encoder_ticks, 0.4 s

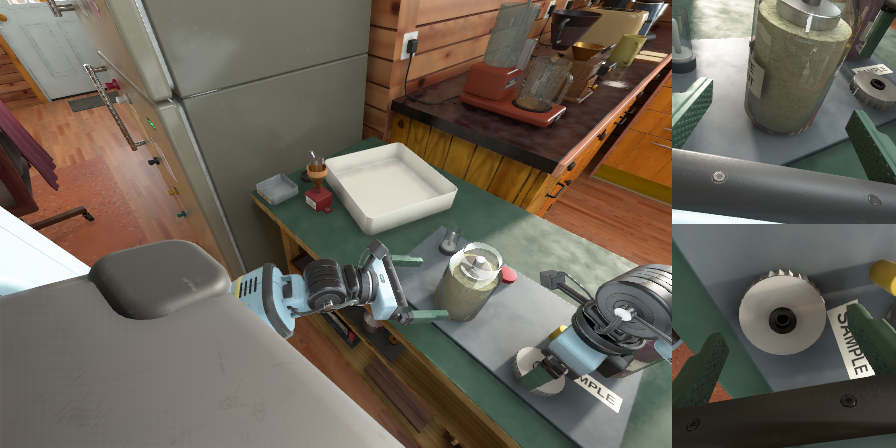R joints 97 28 -83 90 -106 88 -8, 525 -127 60, 1 0 -100, 94 -35 0, 98. L joints 32 32 -30 116 -142 28 -6, 513 99 87, 71 -65 -25, -67 -74 0, 110. Torso joints 425. Base. Camera 168 51 556, 55 44 -70, 63 -78 0
3146,2369,1103,3077,840,3049,1956,98,2409,2414,1703,3373,431,2368,1982,110,425,0,0,2048

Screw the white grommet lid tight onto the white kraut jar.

3125,2363,1092,3061,822,3025,1951,98,2410,2414,1703,3373,432,2369,1983,110,425,0,0,2048
